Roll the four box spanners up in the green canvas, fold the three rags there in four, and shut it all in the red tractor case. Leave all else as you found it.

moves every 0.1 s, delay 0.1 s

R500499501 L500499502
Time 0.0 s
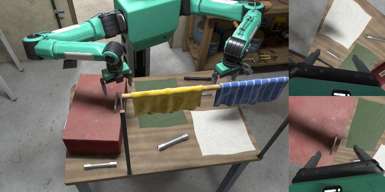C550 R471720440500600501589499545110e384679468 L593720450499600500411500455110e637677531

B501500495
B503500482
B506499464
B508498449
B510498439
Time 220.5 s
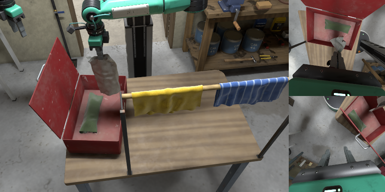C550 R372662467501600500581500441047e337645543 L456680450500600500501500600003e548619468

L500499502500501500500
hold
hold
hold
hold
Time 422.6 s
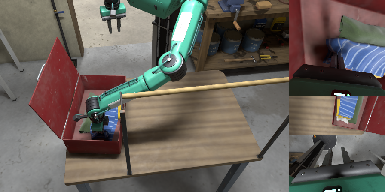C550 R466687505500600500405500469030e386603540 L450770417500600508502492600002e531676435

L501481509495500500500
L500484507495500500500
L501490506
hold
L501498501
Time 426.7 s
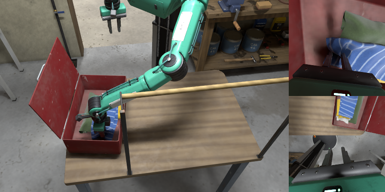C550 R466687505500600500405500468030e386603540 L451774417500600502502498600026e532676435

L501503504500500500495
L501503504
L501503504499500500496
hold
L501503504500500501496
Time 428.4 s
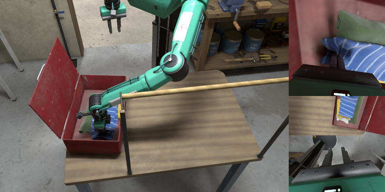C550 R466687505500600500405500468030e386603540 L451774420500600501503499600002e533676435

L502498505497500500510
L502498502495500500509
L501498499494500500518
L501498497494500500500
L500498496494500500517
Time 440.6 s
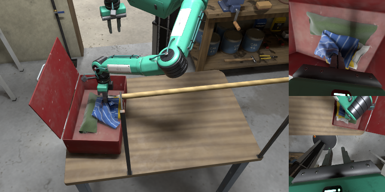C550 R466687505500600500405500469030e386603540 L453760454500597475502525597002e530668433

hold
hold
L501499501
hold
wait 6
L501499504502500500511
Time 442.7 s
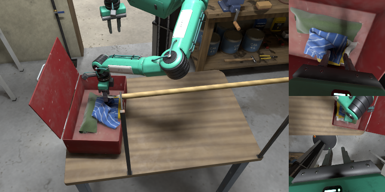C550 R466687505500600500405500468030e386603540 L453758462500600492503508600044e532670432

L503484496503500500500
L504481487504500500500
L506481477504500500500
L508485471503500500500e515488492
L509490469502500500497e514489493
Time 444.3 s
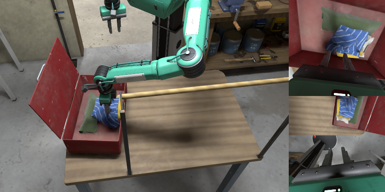C550 R466687505500600500405500468030e386603540 L459748437500600500503500600040e546661426

L507517489499500498500
L510522485499500497500
L510526484499500497500
L509527485499500498500
L508527490499500498497
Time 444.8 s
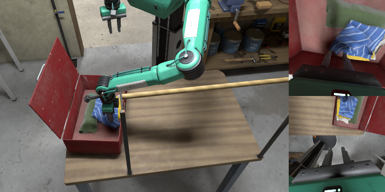C550 R466687505500600500405500468030e386603540 L463759430504600499503501600037e546666427

L506524495499500498500e492510505
L504521499
L501517501
L501513501
L501510501
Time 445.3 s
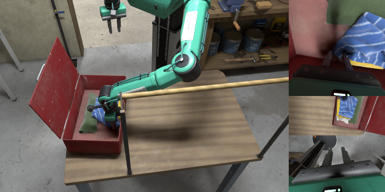C550 R466687505500600500405500468030e386603540 L465771428507600498503502600034e544671430

L500506501
L500503501
hold
L500502501
hold
hold
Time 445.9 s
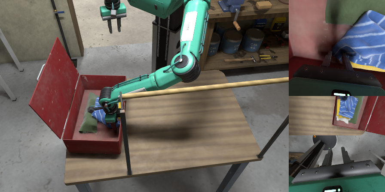C550 R466687505500600500405500468030e386603540 L465773427506600498503501600034e543673431

L500502500500500499495
L500502499
L501502498499500500496
L501502497
L501502497499500500495
L501502497
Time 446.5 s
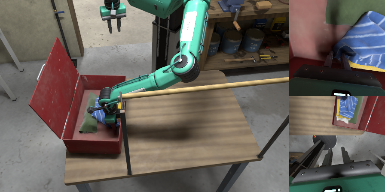C550 R466687505500600500405500469030e386603540 L465774427507600499503501600026e543673431

L501501497499499500495
L501501496
L501501496499500500495
L501501497
L501501497499500500497
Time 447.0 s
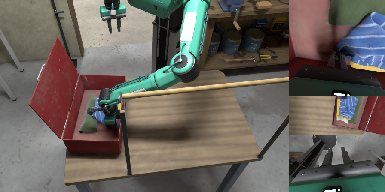C550 R466687505500600500405500469030e386603540 L465774425507600499503501600012e543673431

L501501497499500500496
L501501497500500500497
hold
L502501499499499499505
hold
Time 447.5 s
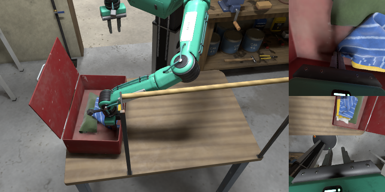C550 R466687505500600500405500468030e386603540 L465774424506600499503501600002e543673431

L501501500500500500497
hold
hold
hold
hold
L501501500499500499504
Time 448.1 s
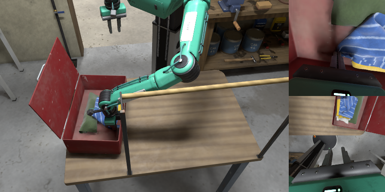C550 R466687505500600500405500468030e386603540 L465774424506600499503501600002e543673431

hold
hold
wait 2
L501499500
L501496501
L500491503
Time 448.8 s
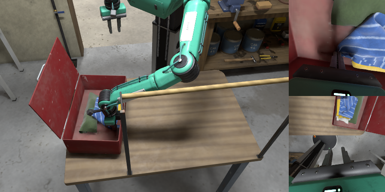C550 R466687505500600500405500468030e386603540 L465773424507600498503502600002e542673431

L499486505500499501500
L498481507
L497480509500498501500e500491497
L496479511501496501500e499490497
L495478513501495502500e500489496
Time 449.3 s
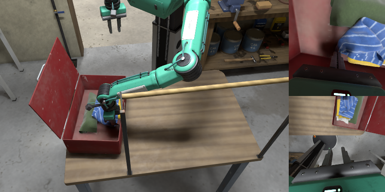C550 R466687505500600500405500468030e386603540 L464765427506600498500502600002e544670429

L495479512501496502500e501492497
L496483510501497501500
L498488507
L499494504500499500500
L500497502
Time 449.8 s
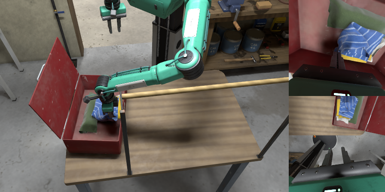C550 R466687505500600500405500469030e386603540 L462757431504600500495500600002e545665427

hold
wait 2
L500498504500499501500
L499497508
L497494514500498501500
L496492518500497502500
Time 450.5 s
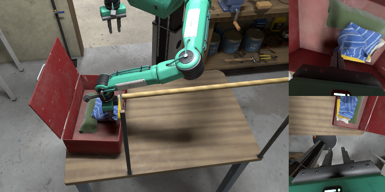C550 R466687505500600500405500468030e386603540 L462756433503600500493500600002e546665427

L496492521500497502500
L497494522500497501500
L499497523500497501500
L501501522500496501500
L503505521500496501500
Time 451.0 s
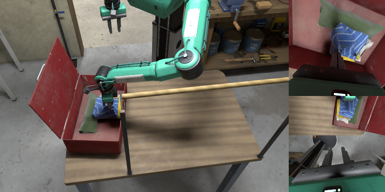C550 R466687505500600500405500468030e386603540 L460753443501600500488500599002e545666428

L504508521500496500500
L505510518500497500500
L506510514500498500500e498505502
L507511511
L508511508
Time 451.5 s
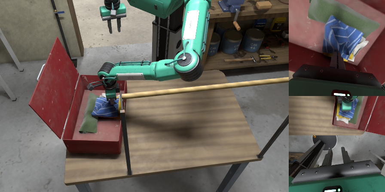C550 R466687505500600500405500468030e386603540 L462758453500600500482500598002e545669429

L508511507
L507508506
L505505505
L503502502
L501500501
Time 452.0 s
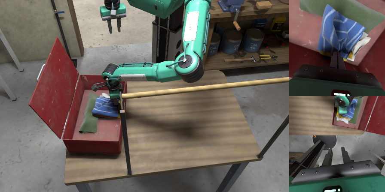C550 R466687505500600500405500469030e386603540 L465763456500600500482500598002e547672429

hold
hold
L500501501500502500500
L500503502500504500510
L500502504500503500509
L500500505500501500516
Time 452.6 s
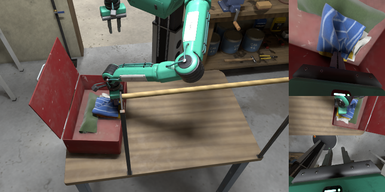C550 R466687505500600500405500469030e386603540 L465764456500600500485500599004e546672430

L500499506
L500499506499500500510
L500499506
L500499507500500500509
L500499507
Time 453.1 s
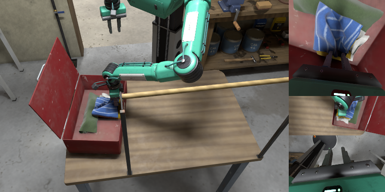C550 R466687505500600500405500468030e386603540 L465764459500600500486500599029e545673430

L500498506
L500496504
L499492502500501500500
L498486502500503500500
L496481502500505500494
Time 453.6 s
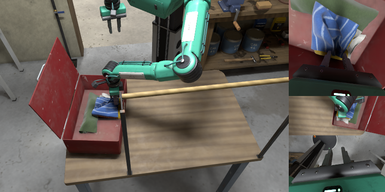C550 R466687505500600500405500468030e386603540 L465763461500600500486500599038e545673430

L490479499500506500500e491487497
L484480496500507500494e487486498
L478482493500507500500
L475484492500506500494
L479487492500504500500
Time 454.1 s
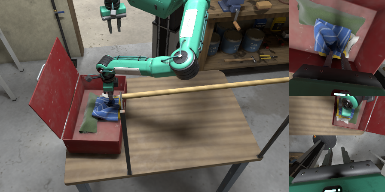C550 R466687505500600500405500468030e386603540 L458753459500600500497500600026e540667429

L485491495500503500494
L493495497500502500500
L498497500500501500496
hold
hold
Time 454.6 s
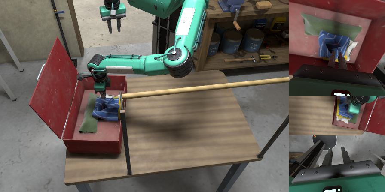C550 R466687505500600500405500468030e386603540 L451749456500600500503500600010e535665430

hold
L500500500499497500500
L500502500499494500504
L499504501500490500500
L499506501500486501507
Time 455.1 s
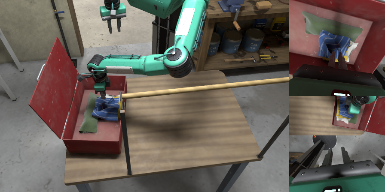C550 R466687505500600500405500468030e386603540 L451750456500600500497500600014e535665430

L499507501500483501500
L500508501500482500503
L499507501500482500500e496506503
L499507500500481500504
L499507500500481500500
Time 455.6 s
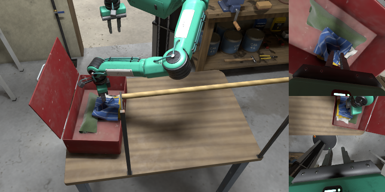C550 R466687505500600500405500468030e386603540 L450754456500600500466500594024e534669431

L499508501500482500503
L498508501500482501500
L498508501499482501500
L499510501499482500500
L499511501500482500500
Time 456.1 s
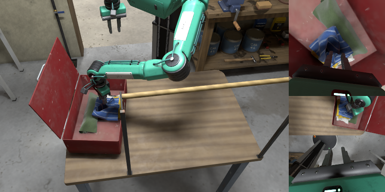C550 R466687505500600500405500469030e386603540 L449758456500600500439500579027e534674433

L499512501500485501500e497508505
L499513501500489501500
L499512500500493500500
L500511500
L500507501
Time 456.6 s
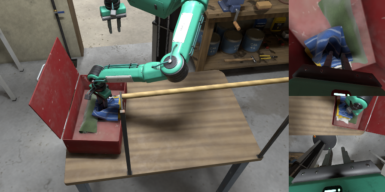C550 R466687505500600500405500468030e386603540 L448766456500600500421500561027e533678436

L501505501
hold
hold
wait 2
L500500501
L500501501500500500496
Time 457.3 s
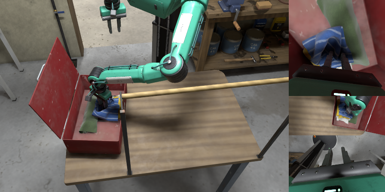C550 R466687505500600500405500468030e386603540 L448768456500600500421500561027e533680437

hold
hold
hold
L501499501499500500495
hold
hold
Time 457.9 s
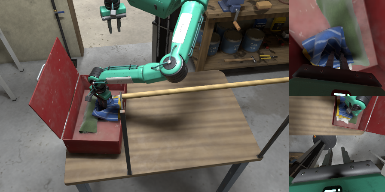C550 R466687505500600500405500468030e386603540 L448768456500600500421500561018e532680437

hold
L501499500500500500495
hold
hold
hold
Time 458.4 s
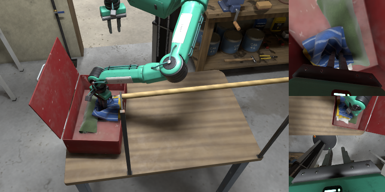C550 R466687505500600500405500468030e386603540 L448768456500600500421501561013e532680437

L500499501500500500496
hold
hold
L501499501500500501497
hold
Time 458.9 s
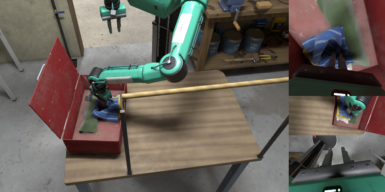C550 R466687505500600500405500468030e386603540 L448768456500600500421500561003e532680437

L501499501500500500504
hold
L500499501500500500497
hold
hold
